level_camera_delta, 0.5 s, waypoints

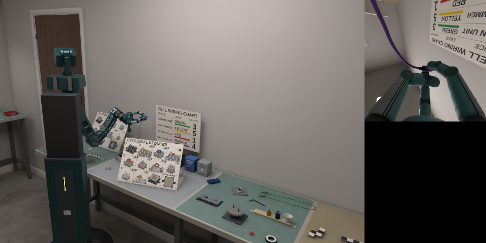R -264 574 2053, 99 -8 -12, 6 -48 87, 17, tips 0 22 125, 12 7 155, -12 7 154. Base. Camera 1805, 1 28 96, 100 -3 0

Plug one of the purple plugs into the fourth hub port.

R605680476500483563486t500499500i488493494m511493494 B500500500
